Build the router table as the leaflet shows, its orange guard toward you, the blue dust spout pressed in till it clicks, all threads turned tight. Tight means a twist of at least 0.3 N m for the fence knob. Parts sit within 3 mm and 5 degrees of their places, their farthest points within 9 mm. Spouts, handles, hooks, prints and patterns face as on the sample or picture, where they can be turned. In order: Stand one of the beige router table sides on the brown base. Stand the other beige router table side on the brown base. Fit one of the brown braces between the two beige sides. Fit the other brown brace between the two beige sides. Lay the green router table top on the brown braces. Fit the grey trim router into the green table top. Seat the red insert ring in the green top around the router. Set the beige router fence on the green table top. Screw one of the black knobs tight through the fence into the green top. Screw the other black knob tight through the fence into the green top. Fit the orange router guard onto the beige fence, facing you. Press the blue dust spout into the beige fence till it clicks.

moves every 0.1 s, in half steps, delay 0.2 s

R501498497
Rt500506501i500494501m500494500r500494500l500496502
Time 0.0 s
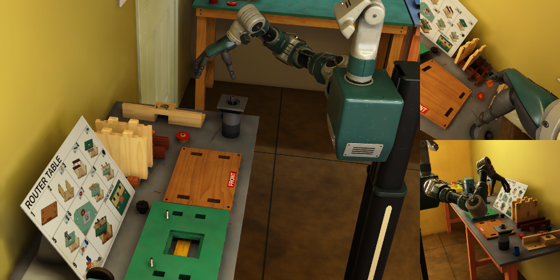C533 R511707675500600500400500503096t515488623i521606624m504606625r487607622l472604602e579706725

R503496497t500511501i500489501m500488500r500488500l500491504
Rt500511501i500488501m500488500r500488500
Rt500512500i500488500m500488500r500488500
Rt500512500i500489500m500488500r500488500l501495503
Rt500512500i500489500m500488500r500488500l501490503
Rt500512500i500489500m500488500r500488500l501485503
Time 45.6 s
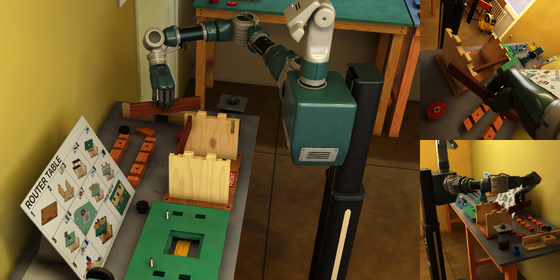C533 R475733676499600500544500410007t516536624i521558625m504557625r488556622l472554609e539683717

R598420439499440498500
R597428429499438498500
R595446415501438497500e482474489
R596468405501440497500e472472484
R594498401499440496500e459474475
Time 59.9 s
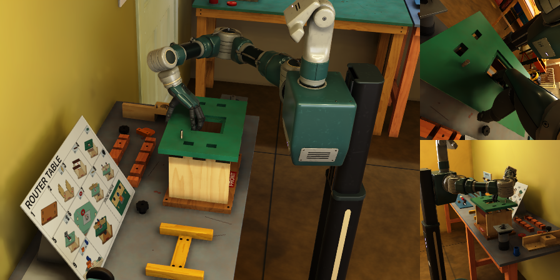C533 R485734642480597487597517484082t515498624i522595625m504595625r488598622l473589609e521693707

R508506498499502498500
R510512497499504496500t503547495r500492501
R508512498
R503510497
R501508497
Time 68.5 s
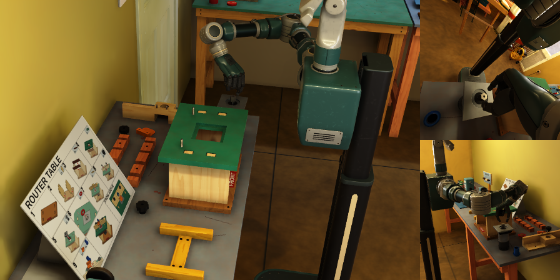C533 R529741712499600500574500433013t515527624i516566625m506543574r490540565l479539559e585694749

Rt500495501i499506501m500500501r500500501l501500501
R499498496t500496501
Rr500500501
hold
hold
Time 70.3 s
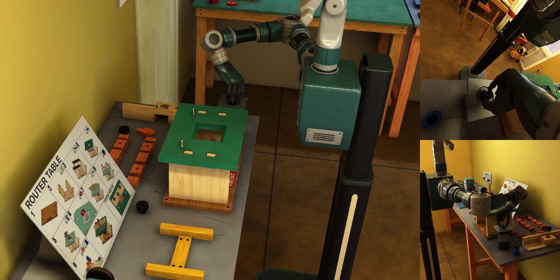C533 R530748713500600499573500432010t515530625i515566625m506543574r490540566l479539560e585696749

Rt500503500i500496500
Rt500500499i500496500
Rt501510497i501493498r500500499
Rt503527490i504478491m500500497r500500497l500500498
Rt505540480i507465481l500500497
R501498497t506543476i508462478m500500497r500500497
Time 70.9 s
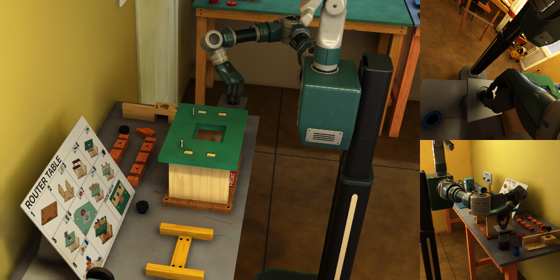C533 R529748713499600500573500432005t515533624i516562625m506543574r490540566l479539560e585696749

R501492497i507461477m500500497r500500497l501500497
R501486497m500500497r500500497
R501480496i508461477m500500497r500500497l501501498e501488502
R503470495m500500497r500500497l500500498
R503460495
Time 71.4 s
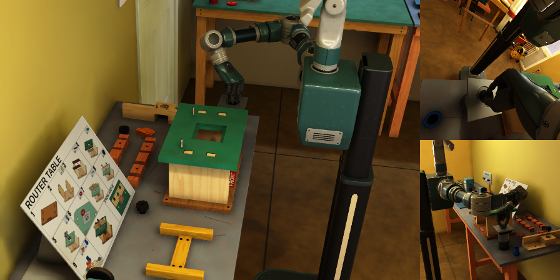C533 R529748713500600499573500432002t515535624i516562625m506544569r490540561l479539555e585695749

R503458497m500500497r500501497l500500498
R501460497
R501472497m500500497l500501499
hold
Rm500501498r499501499l500501499
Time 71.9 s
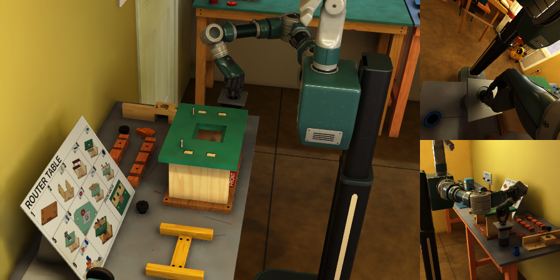C533 R529741713499600499573500432002t515535624i516562625m506544565r490541557l479540552e585693749

hold
hold
R503492497r500502499l500501499
hold
hold
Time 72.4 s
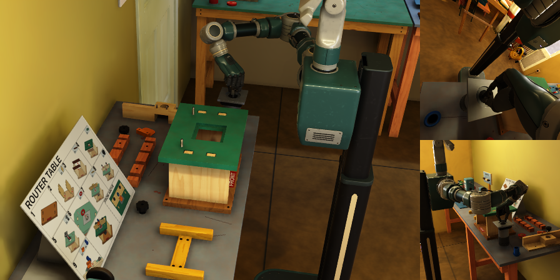C533 R529741713499600499573500432003t515535624i516562625m507545562r490542556l478541551e585693749

hold
R501468496
R500444494
R498414488
R496398482
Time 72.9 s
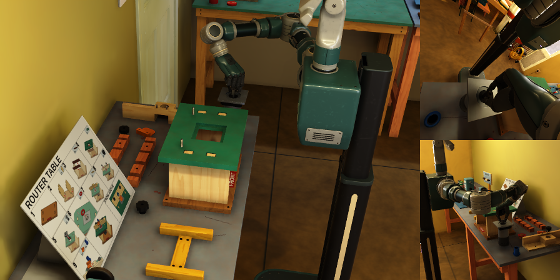C533 R529738713499600499573500432003t515535624i516562625m507545562r490543556l478542551e585693749

R494388475e471476495
R492390467499498498500e468458493
R487392454e463444491
R485392440e455438485
R480398424e445444480
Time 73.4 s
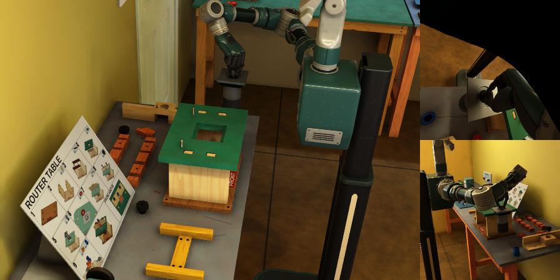C533 R527714707500600499574499433003t515535624i516562625m507545562r490543556l478542551e577684748

R477408415500498500500e437450474
R474420405e432458469
R472432398e429456462
R470444392e427456454
R469456388497498499500e427460450
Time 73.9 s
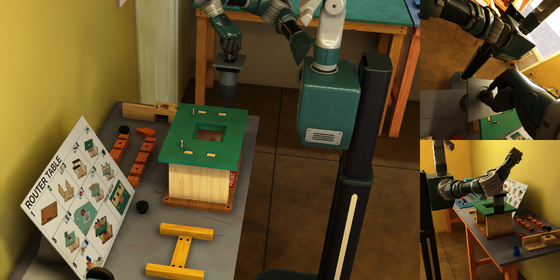C533 R521693687500600499575499433003t515535624i516562625m507545562r490543556l478542551e560671740

R468468386e427464443
R468480384e431470440
R468494384500500500500e431478436
R468508386500498500500e436486436
R473522402e444496442
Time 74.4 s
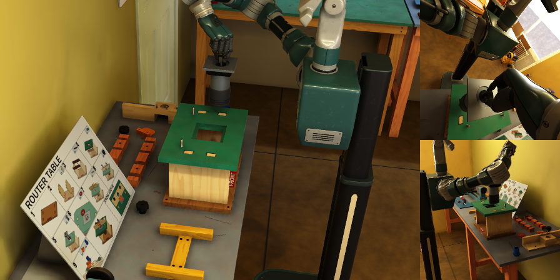C533 R512686659501600499575498434003t515535624i516562625m507545562r490543556l478542551e541662725

R479534421e457506457
R486538450e473512475
R494536475498500501500e484516490
R499522492e494514500
R503506497e499506503
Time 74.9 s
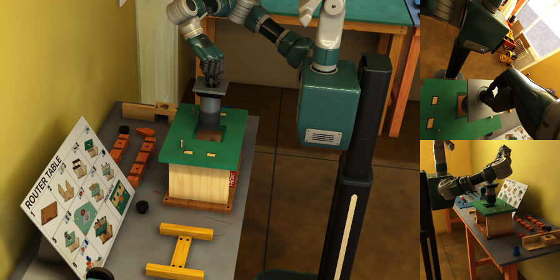C533 R505695638501600499576498435003t515536624i516562625m507545562r490543556l478542551e531664715

Re500500500
hold
hold
hold
hold
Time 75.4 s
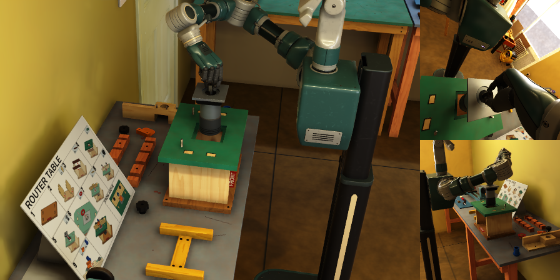C533 R505698638501600499576498435003t515535624i516562625m507545562r490543556l478542551e531664715

R502490499
hold
hold
R503490497
hold
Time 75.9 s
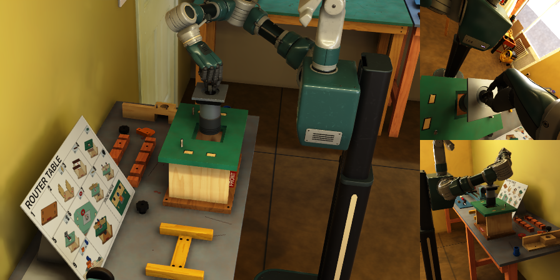C533 R505698638501600499576498435003t515535624i516562625m507545562r490543556l478542551e531664715

R505496496
R505512496
R505532494e497516505
R505550494e496524508
R503564495e497530509
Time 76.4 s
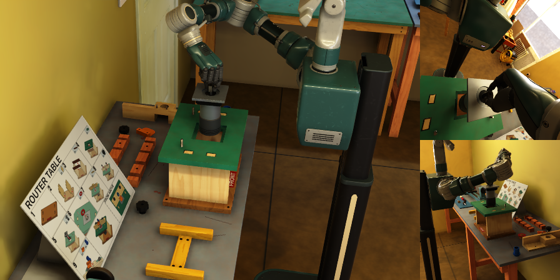C533 R506701638501600499576498435003t515535624i516562625m507545562r490543556l478542551e530666716

R503570497e497532509
R503570497e497534509
R503564497e495530506
R501556496e495530504
R501540496e497522503
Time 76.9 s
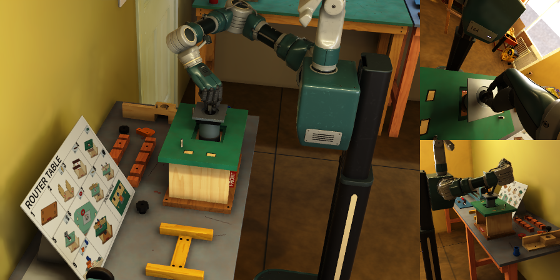C533 R506721638501600499576498435003t515535624i516562625m507545562r490543556l478542551e529675718

R503524497e499514503
Rt507541477i508461476e501504502
hold
hold
hold
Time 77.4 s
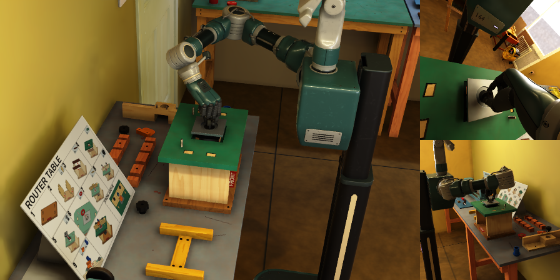C533 R506728638501600499576498435003t515535624i516561625m507545562r490543556l478542551e528678718

R501498497
R502506499
R502508499
R502506499
R501504497
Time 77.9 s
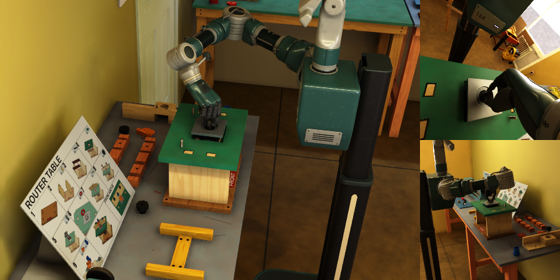C533 R506730638501600499576498435003t516535624i516561625m507545562r490543556l478542551e528679718

R503504497
R503504497
R501506497e501504502
R501510497e501504502
R501512497e497510499
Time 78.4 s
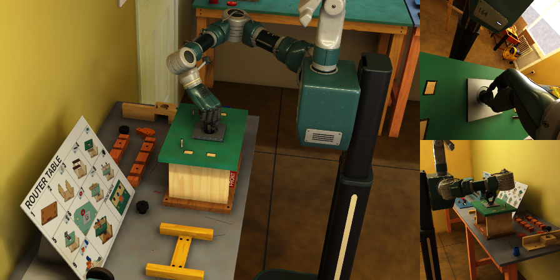C533 R506734638501600499576498435003t516535624i516561625m507545562r490543556l478542551e528681718

R503506497e501504502
R502504499500500500500e500502500
Re500502500
R501504497
R501510497t505532485i506469484
